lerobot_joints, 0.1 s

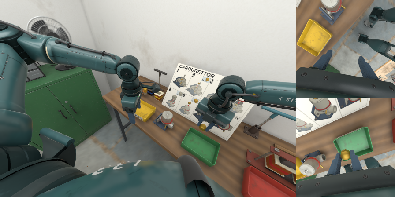R joints 104 36 -110 111 -83 75 -79, 416 -124 139, 0 0 -100, -49 -87 0, 26. L joints 116 49 -114 128 101 -76 -8, 350 172 182, 0 -1 -100, -99 -15 0, 74. Torso joints 411. Base. Camera 108 28 524, 69 25 -68, 33 -94 0
{"right_j1.pos": 103.9, "right_j2.pos": 35.6, "right_j3.pos": -110.1, "right_j4.pos": 110.5, "right_j5.pos": -83.4, "right_j6.pos": 75.0, "right_j7.pos": -78.7, "right_grip.pos": 24, "left_j1.pos": 116.2, "left_j2.pos": 48.9, "left_j3.pos": -114.0, "left_j4.pos": 127.6, "left_j5.pos": 101.4, "left_j6.pos": -76.2, "left_j7.pos": -7.6, "left_grip.pos": 68, "t1.pos": 410.6, "forward.pos": 0.0, "left.pos": 0.0, "turn_left.pos": 0.0}

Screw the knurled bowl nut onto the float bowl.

{"right_j1.pos": 103.0, "right_j2.pos": 27.7, "right_j3.pos": -106.5, "right_j4.pos": 104.5, "right_j5.pos": -81.5, "right_j6.pos": 76.9, "right_j7.pos": -95.8, "right_grip.pos": 18, "left_j1.pos": 117.6, "left_j2.pos": 54.5, "left_j3.pos": -114.6, "left_j4.pos": 131.5, "left_j5.pos": 101.1, "left_j6.pos": -78.3, "left_j7.pos": -9.0, "left_grip.pos": 68, "t1.pos": 410.6, "forward.pos": 0.0, "left.pos": -0.1, "turn_left.pos": 0.0}
